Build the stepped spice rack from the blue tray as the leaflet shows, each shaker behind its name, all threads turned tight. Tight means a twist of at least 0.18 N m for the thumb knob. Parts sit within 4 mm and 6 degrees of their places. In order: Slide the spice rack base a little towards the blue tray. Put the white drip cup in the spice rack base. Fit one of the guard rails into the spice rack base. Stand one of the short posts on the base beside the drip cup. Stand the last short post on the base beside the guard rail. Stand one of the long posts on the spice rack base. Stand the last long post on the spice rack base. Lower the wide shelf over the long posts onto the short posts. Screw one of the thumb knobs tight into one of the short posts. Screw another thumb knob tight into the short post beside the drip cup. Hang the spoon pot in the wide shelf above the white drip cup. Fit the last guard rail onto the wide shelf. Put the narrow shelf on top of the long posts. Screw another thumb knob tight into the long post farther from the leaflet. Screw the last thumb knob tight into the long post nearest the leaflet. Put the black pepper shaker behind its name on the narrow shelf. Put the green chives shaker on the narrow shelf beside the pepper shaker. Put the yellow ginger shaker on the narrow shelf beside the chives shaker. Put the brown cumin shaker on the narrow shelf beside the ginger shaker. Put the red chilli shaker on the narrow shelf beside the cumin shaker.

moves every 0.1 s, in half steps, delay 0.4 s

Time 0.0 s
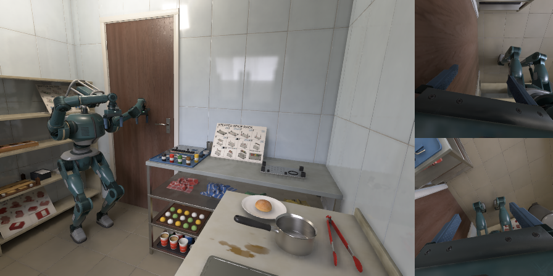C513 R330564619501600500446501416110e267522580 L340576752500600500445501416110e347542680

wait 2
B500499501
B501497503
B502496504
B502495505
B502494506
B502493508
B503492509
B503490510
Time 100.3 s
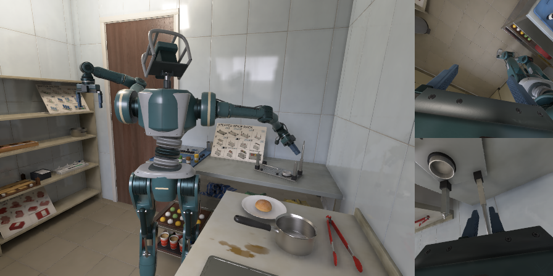C513 R652584567553572455566498575024e583522531 L331523545499600500600501500110e388489591

R502478500
hold
hold
hold
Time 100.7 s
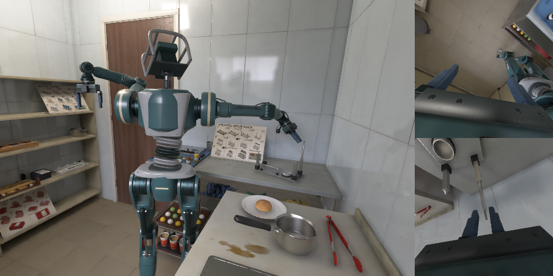C513 R652567567553572455566498575024e583519527 L331523545499600500600501500110e388489591

B500500501
B500500511
B500500528
B500500546
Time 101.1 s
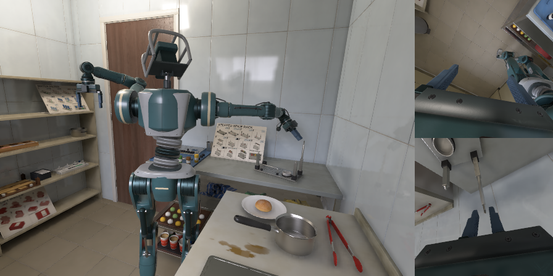C513 R652565567553572455566498575024e583519528 L331523546499600500600501500110e388489591

B500500555
B500500554
B500500544
B500500527
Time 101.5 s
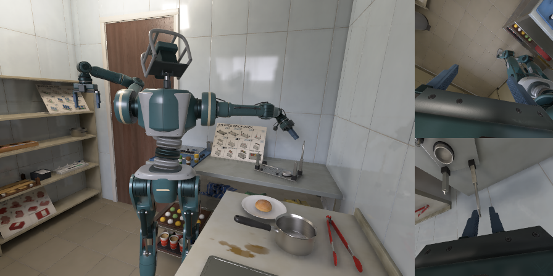C513 R647565582556572459560498580024e581519538 L329522536499600500600501507110e381489586

hold
hold
hold
hold
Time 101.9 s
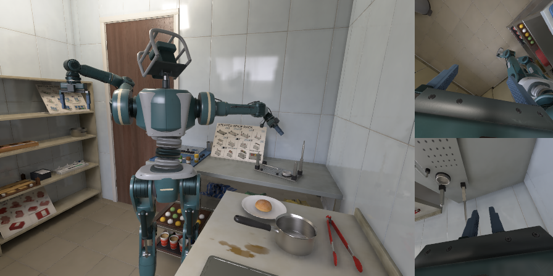C513 R635565607561572467549498587024e576519555 L326523520500600500598500520110e371489576

hold
hold
hold
R488504502
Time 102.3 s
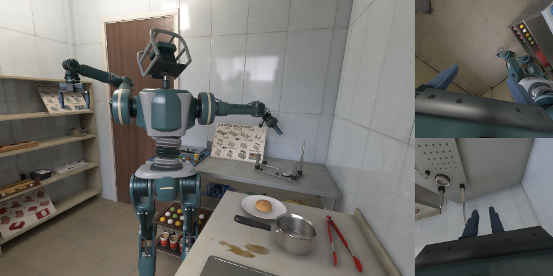C513 R635565607561572467549498587024e576519555 L326523521499600500598500520110e371489576

R469508504500500502500
R443514506499498504500
R420520509499498504500
R405524513499498504500
R399526515497498506500
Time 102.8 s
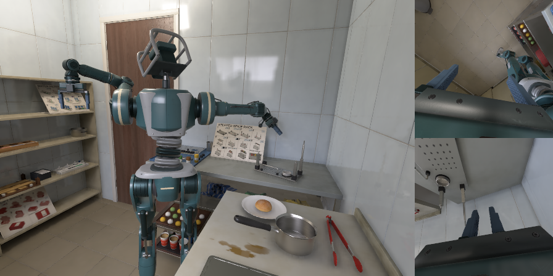C513 R633566607561572467549498587024e576519554 L326523520499600500598501520110e371489576

R395528514497498506500
R395528514499500506500
R395526514499500506500
R395526516499498508500
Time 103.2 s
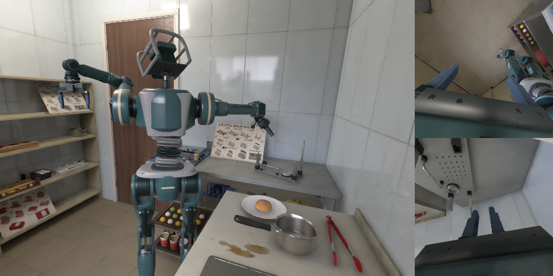C513 R616570610560573468548500588024e576520554 L326523520499600500598501520110e371489576

R395528514497498508500
R395528514497498506500
R395526514499498506500e477508547
R395526514499498506500
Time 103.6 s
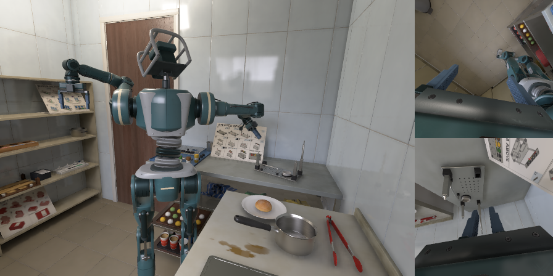C513 R593575613557575468546503589024e575521559 L326523520499600500598501520110e371489576

R397526514499498506500
R397528514499498506500
R397526514499498506500
R395526514499498506500e456512555
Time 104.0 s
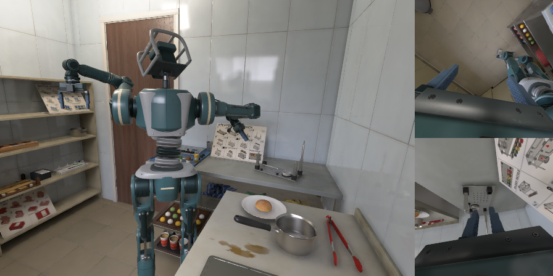C513 R571581616555577468545506589024e570523568 L326523521499600500598501520110e371489576

R395528514499498506500e450494560
R397526514499498506500e443486561
R397526514499498506500e440490556
R397526514499498506500e432490557
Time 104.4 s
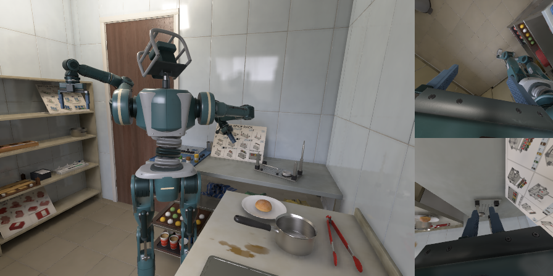C513 R548587619552579468543508590024e562527579 L326523520499600500598501520110e371489576

R397526514499498506500e429500551
R397524514499498506500e430512543
R397526512499498508500
R397526514499498506500
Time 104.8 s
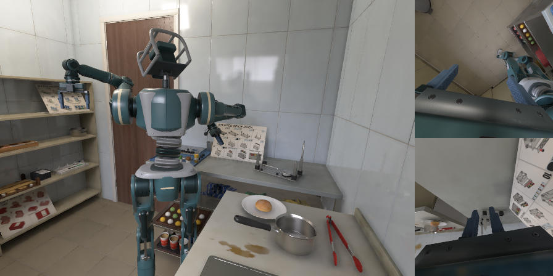C513 R525593622550581468541510591024e548525592 L326523520499600500598501520110e371489576

R395526514499498506500
R397528514499498506500
R397528514499498506500
R397526514501496506500e405520513
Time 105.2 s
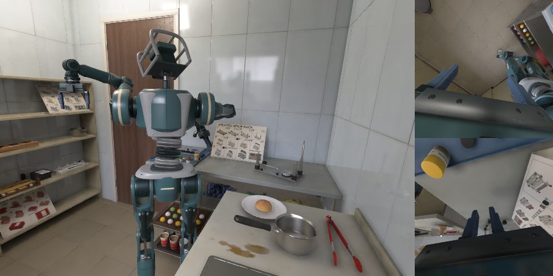C513 R503598625547583468539513591024e532529601 L326523520499600500598501520110e371489576

R395526512501496506500e400518507
R397526514501498506500e395520500
R401526513499498506500
R410524512
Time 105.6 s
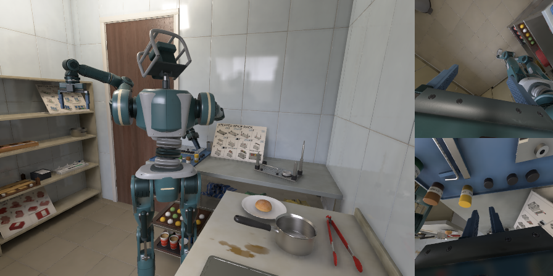C513 R481604628544584468537516591024e512534605 L326523520499600500598501520110e371489576

R434516509501498504500
R461510507
R483504506
hold
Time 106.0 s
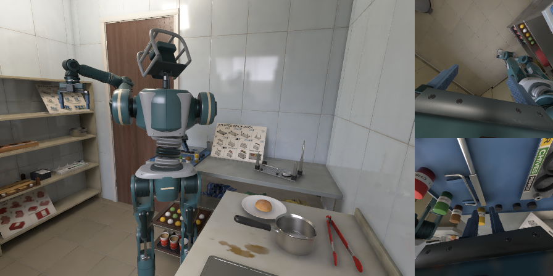C513 R456610631541585468535518592024e489539603 L326523521499600500598501520110e371489576

hold
hold
hold
R502508500
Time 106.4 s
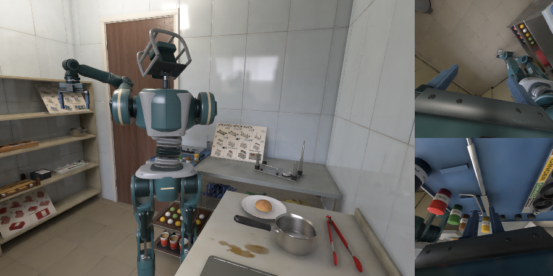C513 R451611632540586469534518592024e482540601 L326523520499600500598501520110e371489576

R502516500500498500500
R502524498
R502530500
R500532500
R500530500
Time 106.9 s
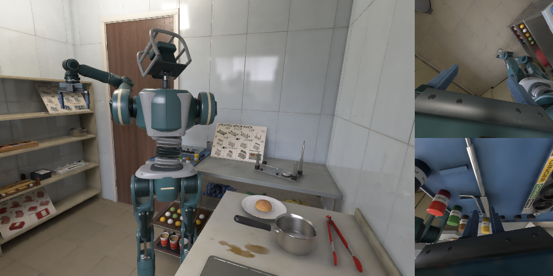C513 R451613632540586469534518592024e481541601 L326523520499600500598501520110e371489576

R500520500
R500512500
hold
hold
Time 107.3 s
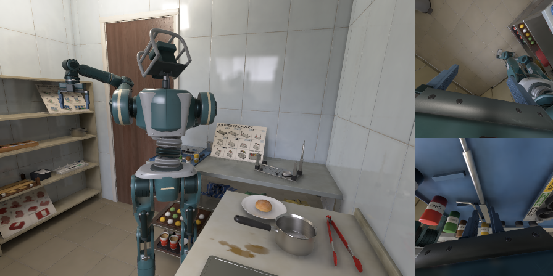C513 R452619632540586469533518593024e478545598 L326523520499600500598501520110e371489576

hold
R500500500500500500476
hold
hold
hold
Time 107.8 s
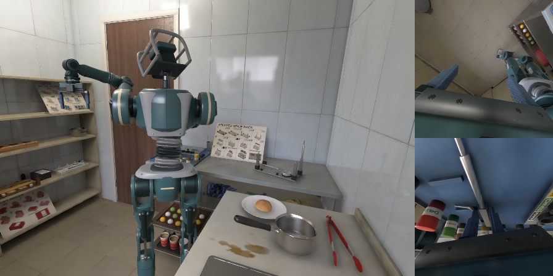C513 R452621632540586469533518593024e477546597 L326523520499600500598500520110e371489576

hold
hold
hold
hold
